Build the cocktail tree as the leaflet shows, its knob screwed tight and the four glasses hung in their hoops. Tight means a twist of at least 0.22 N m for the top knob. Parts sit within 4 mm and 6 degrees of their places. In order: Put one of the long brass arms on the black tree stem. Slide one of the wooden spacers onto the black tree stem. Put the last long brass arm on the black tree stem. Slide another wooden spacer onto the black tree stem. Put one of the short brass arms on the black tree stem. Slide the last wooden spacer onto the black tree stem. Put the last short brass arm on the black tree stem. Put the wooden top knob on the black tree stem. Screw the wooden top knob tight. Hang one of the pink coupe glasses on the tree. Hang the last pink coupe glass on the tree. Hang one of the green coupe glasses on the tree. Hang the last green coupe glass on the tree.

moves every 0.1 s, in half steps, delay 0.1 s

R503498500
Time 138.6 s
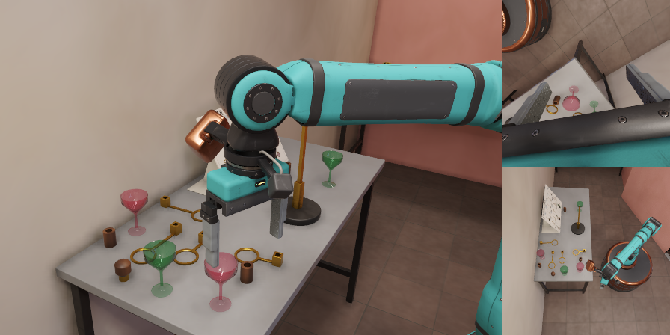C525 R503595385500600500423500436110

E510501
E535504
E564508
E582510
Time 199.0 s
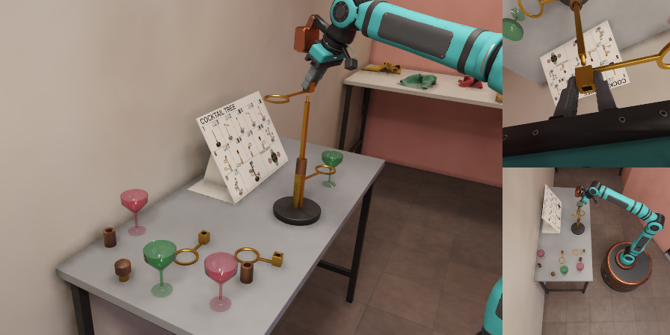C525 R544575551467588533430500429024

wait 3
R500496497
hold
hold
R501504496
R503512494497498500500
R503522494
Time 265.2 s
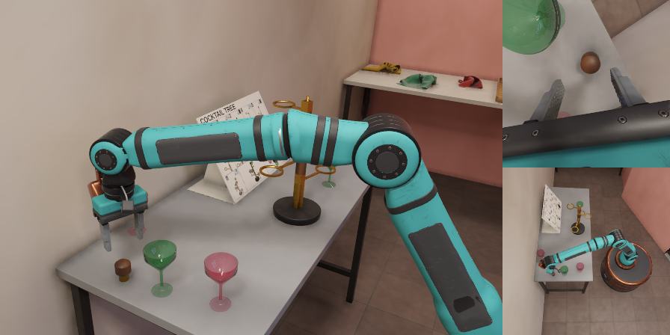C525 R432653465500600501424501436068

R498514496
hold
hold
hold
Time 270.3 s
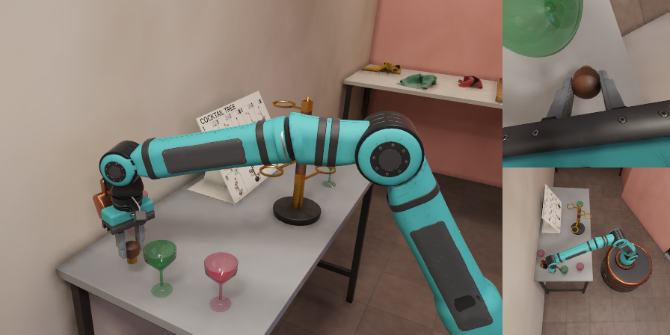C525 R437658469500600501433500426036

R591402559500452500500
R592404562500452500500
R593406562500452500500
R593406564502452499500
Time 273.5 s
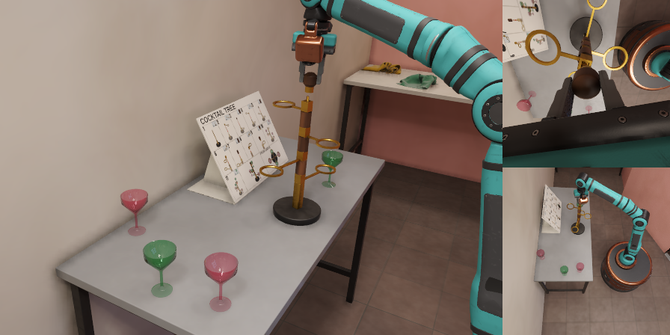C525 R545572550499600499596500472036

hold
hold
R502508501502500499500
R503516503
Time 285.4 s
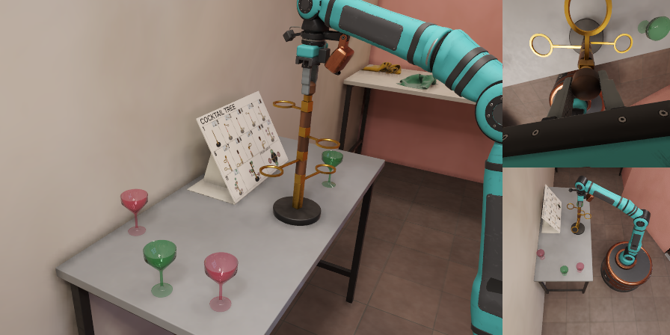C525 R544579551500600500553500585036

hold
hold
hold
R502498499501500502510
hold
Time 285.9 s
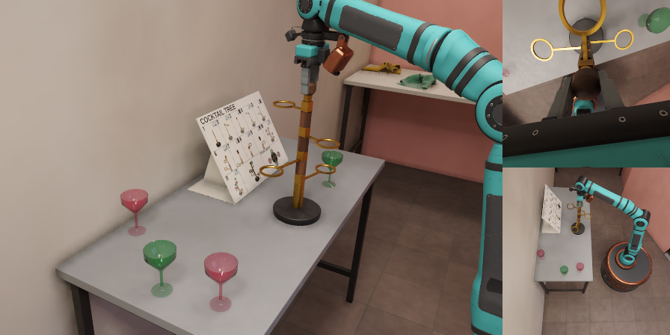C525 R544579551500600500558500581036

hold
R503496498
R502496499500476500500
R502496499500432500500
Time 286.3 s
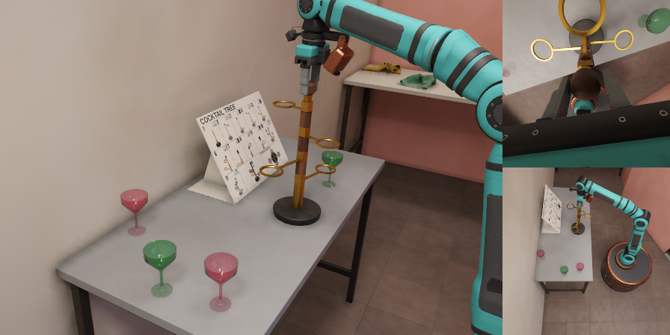C525 R545579551500600500558500581046

R502498499500392500500
R501498497500368500500
R501498497502360499500
R502496498502356500500
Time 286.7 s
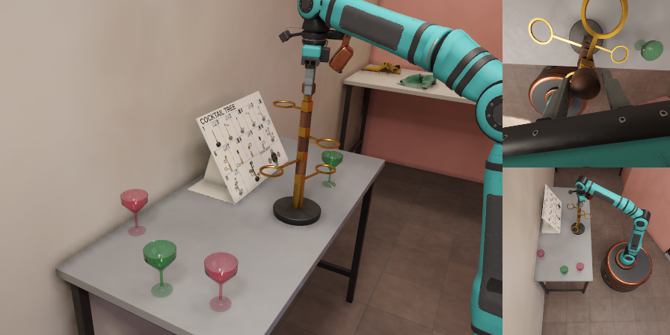C525 R545579551500600500513500599046

R502496498502356500500
R501496498502354501500
R501498498502354501500
R501498498502354501500
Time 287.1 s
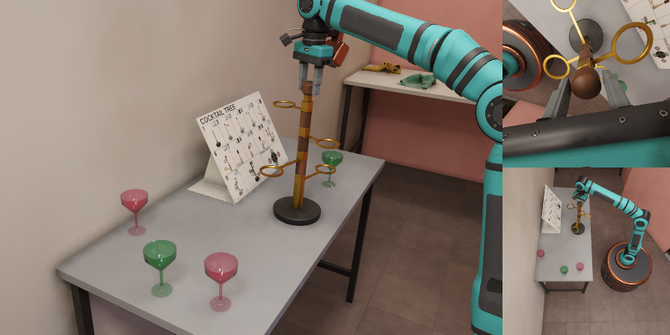C525 R545579551500600500437500577046

R502498499500356500500
R502496499500356500500
R501496498502356499500
R502496498502356502500
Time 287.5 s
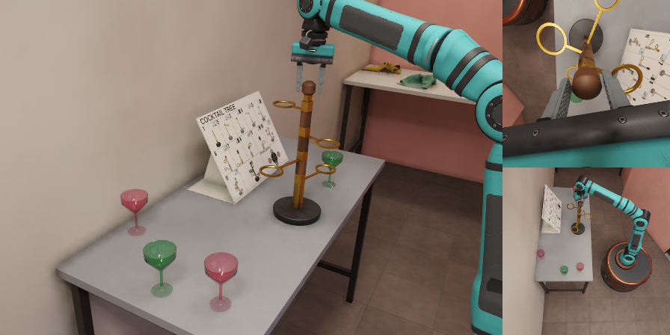C525 R544579551500600500400500506046

R502496498502356500500
R501498498502356501500
R501498498500354500500
R501498499500354500500
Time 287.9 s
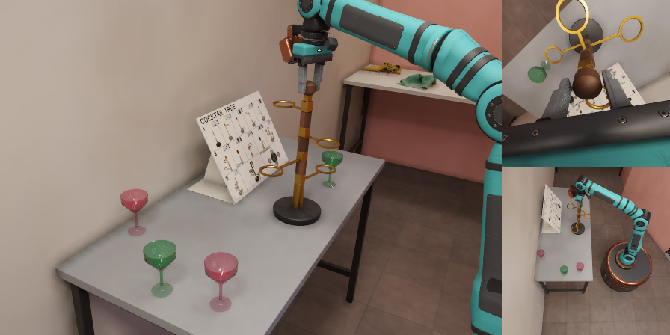C525 R544579551500600500427500431046

R502496499500354500500
R502496499500356500500
R502496498500356500500
R502498498500356500500
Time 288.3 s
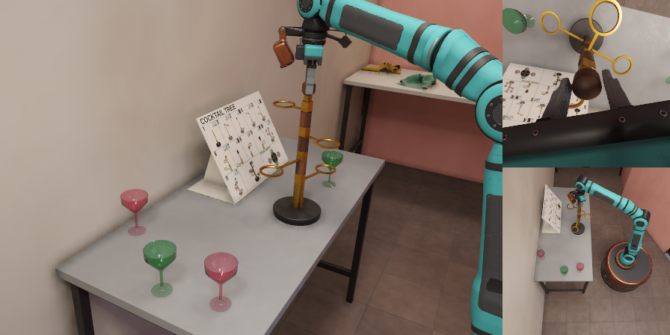C525 R544579551500600500502500400046

R500498498502356500500
R501498498502356501500
R501496498502356501500
R501496499500354500500
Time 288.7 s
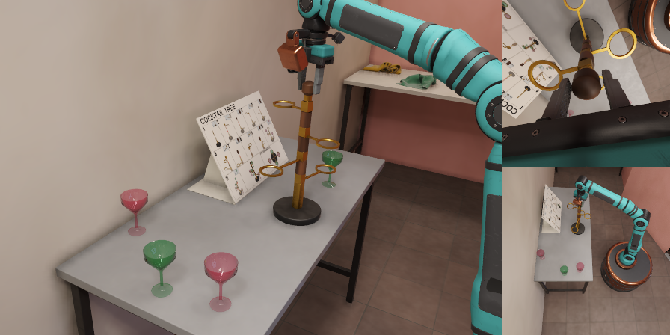C525 R544579551500600500574501433046

R502496499500354500500
R501498497502354499500
R502498498502380500500
R502498498500424500500
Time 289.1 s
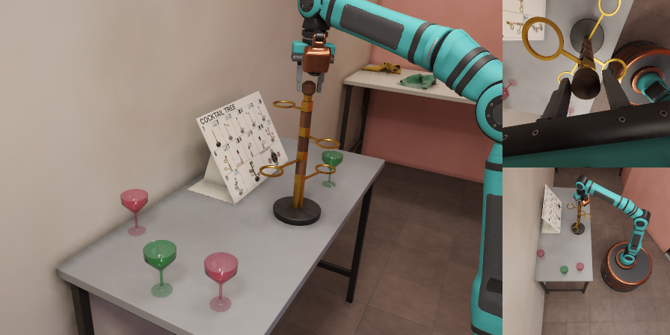C525 R544579551499600500600501509046

hold
hold
hold
hold
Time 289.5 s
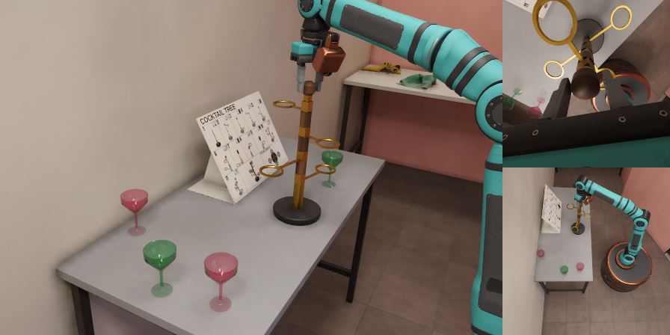C525 R544579551499600500591501541046

R501498498501500498460
R501498498501500498460
R501498498500500500460
R503498499502500501490
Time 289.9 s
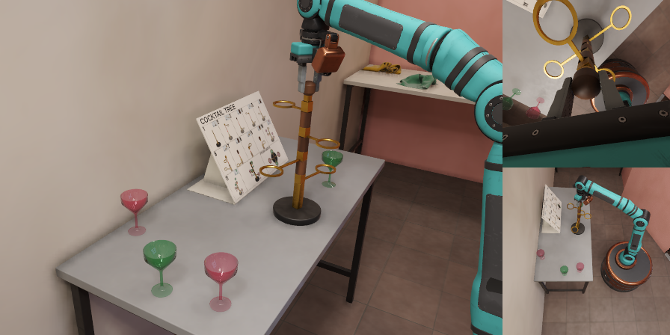C525 R544579551500600500591500541036

R503498499502508501490
R503498499500546500490
R503498499500590500500
R503498499500624500500
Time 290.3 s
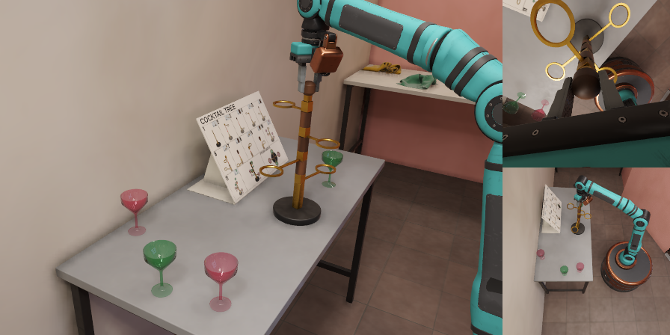C525 R544579551500600500596500529036

R502498498500638500500
R502498498500644500500
R502498498498644500500
R502498499498644501500
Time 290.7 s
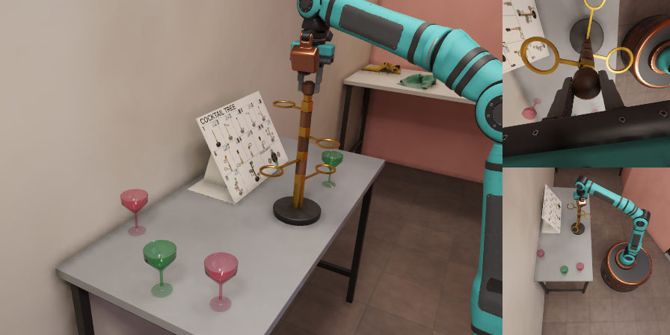C525 R544579551500600500589500454036

R502498499498644501500
R501498499499646501500
R501498498499646502500
R503498499499646502500
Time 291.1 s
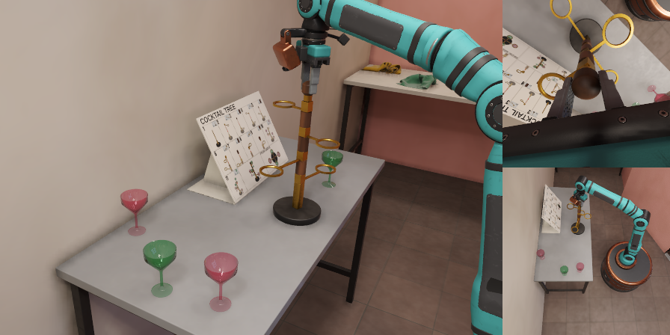C525 R544579551500600500527500404036

R502498498498644502500
R502498500498644502500
R502498500499644502500
R502498499499646503500
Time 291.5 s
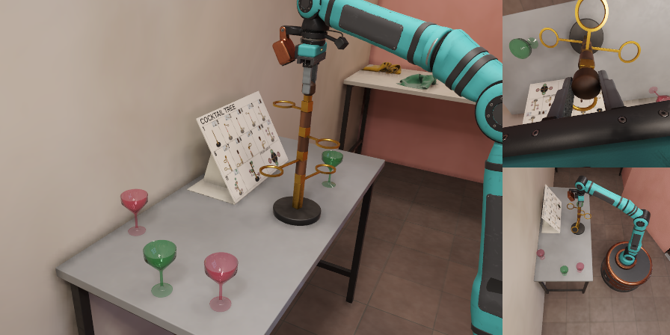C525 R544579551500600500448500414036

R502498499500646503500
R501498498499646502500
R502498501499644502500
R502498501499644502500
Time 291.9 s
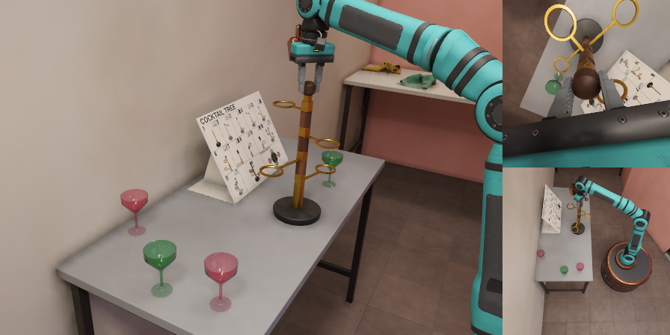C525 R544579551500600500402500480036

R502498500500644502500
R502498500500646502500
R502498499499646503500
R503498501499646503500
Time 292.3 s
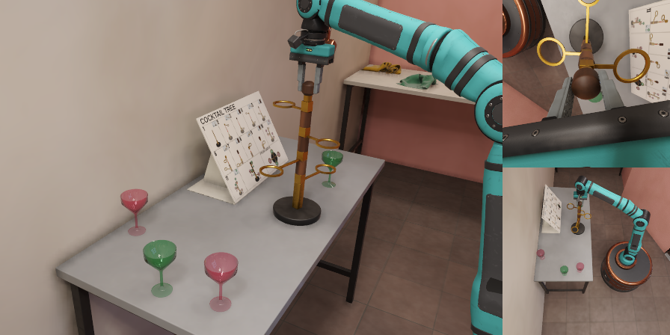C525 R544579551500600500419500558036

R503498500500644503500
R503498500500644503500
R503498499499644502500
R502498499500646502500
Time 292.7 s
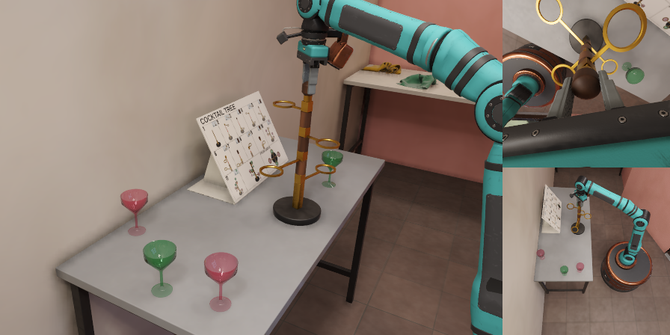C525 R544579551500600500487500599036

R502498500500638502500
R502498500500600502500
hold
hold
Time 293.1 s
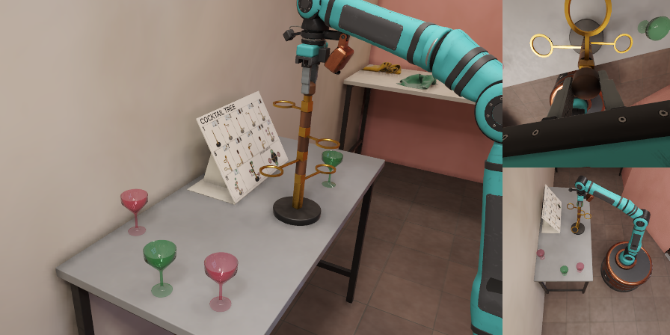C525 R544579551500600500554500584036

hold
hold
hold
R502496499501502502510
hold
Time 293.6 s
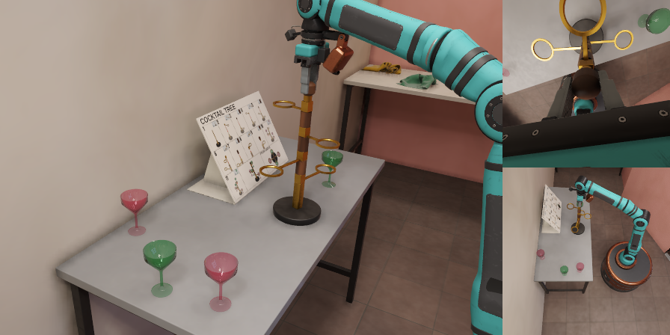C525 R544579551500600500558500582036

hold
R503498498
R502498499500474500500
R502498499500432500500
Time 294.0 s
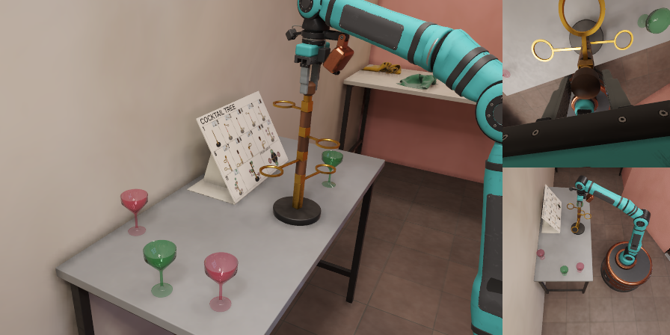C525 R544579551499600500558500581046

R502498499500390500500
R501498497500368500500
R501498497502358499500
R502498498502356500500
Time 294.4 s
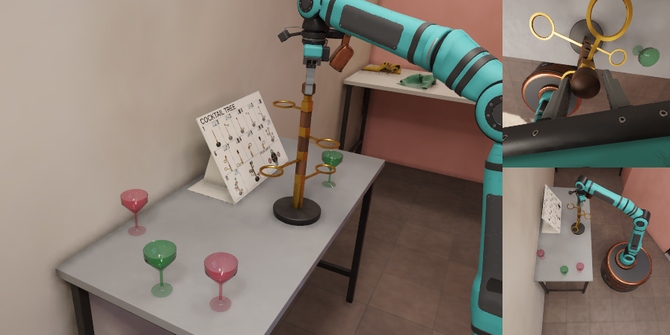C525 R544579551499600500503500600046

R502496498502356500500
R502496499502356501500
R501496498502356501500
R501498498502354501500
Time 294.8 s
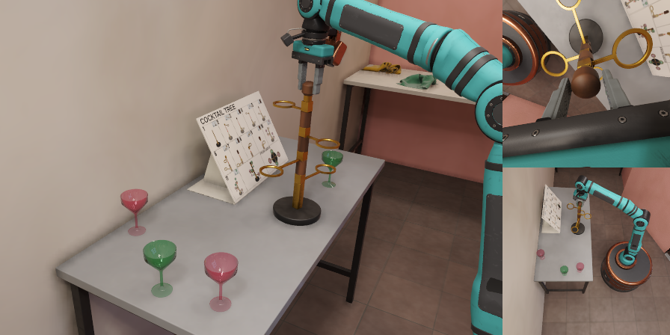C525 R544579551500600500429500571046

R500498497500354500500
R501498497502356499500
R501498498502356499500
R502496498502356502500
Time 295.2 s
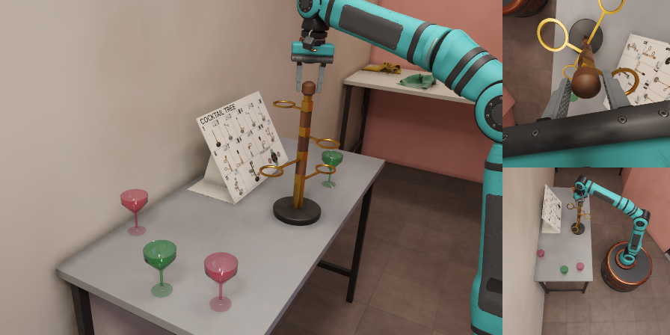C525 R544579551500600500400500496046

R502496498502356500500
R503496499502356501500
R501498498500354500500
R501498499500354500500
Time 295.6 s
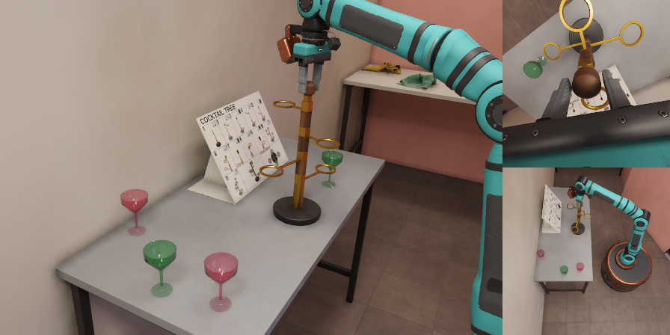C525 R544578551500600501435500424046

R502498499500354500500
R501498497500356500500
R502498498500356500500
R500498498500356500500
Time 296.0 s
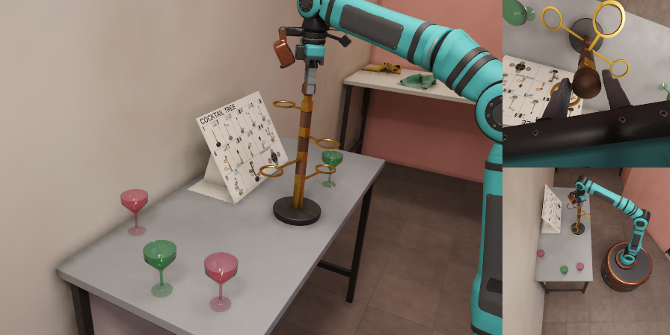C525 R544579551500600500512500401046

R500496498502356500500
R501496498502356501500
R501496498500354500500
R501498499500354500500
